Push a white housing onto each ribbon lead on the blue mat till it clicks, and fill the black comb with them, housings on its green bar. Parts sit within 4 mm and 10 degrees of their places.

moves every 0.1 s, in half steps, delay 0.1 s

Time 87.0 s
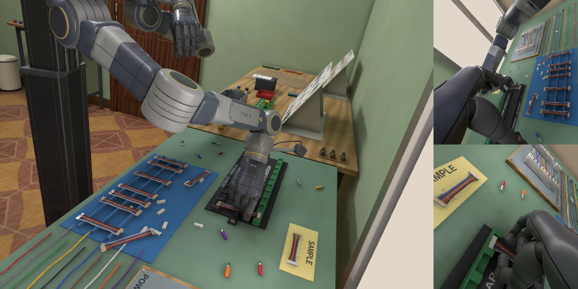C525 R534619403499600499471499404009t518529607i518563608m506544564r490542557l478541551e484544385 L477542487506597475476526594096t515512623i521394624m504394625r487393622l472396602e490546582

Rm500500506l501499504
R497496500m500500506r500500503l501498504
R497492500r500500502l500500504
R499480499r500500502e504486498
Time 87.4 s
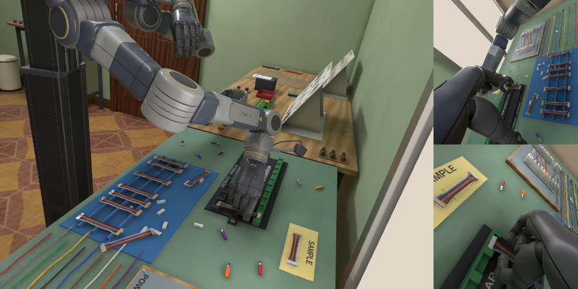C525 R534619403499600499471499404011t518529606i517565608m506544572r490540562l479539556e484544385 L477542487506597475476526594096t515512623i521394624m504394625r487393622l472396602e490546582

R500468500m500500502r500500502l500500502e504478496
R499462501r500500502l501500501
R497460500r500500502
R497460500
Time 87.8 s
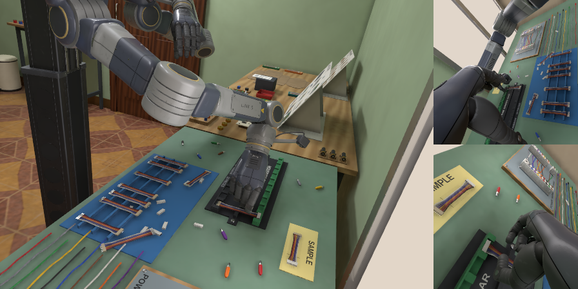C525 R534612403499600499471499404011t518529606i517565608m506544574r490540565l479539559e485541384 L477542487506597475476526594096t515512623i521394624m504394625r487393622l472396602e490546582

R500462500
R497476500
hold
hold
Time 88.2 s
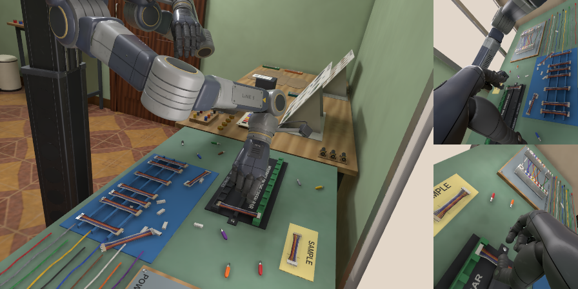C525 R534606403499600499471499404011t518529606i517565608m506544574r490540566l479539559e484538382 L477542487506597475476526594096t515512623i521394624m504394625r487393622l472396602e490546582

R500500500
hold
hold
L496500502500498500500 B500501497
R497498500 L494500500500496500500 B501503492
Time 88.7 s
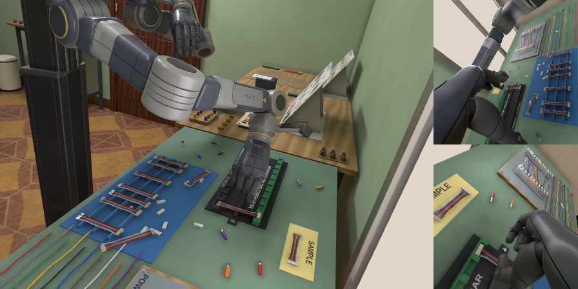C525 R534606403499600499471499404011t518529606i517565608m506544574r490540566l479539559e484538382 L477542487506597475476526594096t515512623i521394624m504394625r487393622l472396602e490546582

L493498502500496500500 B501505487
L495498503500496500500 B501506486
L496500505500496500500 B501505489
L496500502 B501503493
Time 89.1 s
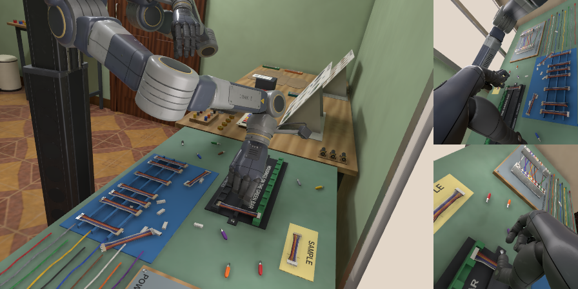C525 R532606401499600499468499405011t518529606i517565608m506544574r490540566l479539559e482538382 L477542487506597475477526594096t515512623i521394624m504394625r487393622l472396602e494545582

L497498500500498500500
L497498497
hold
hold
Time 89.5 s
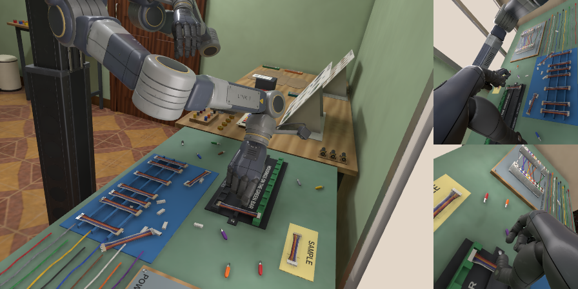C525 R531606400499600499467499406011t518529606i517565608m506544574r490540566l479539559e481538382 L477542487506597475476526594096t515512623i521394624m504394625r487393622l472396602e496544582

hold
hold
B500502495
B501507481
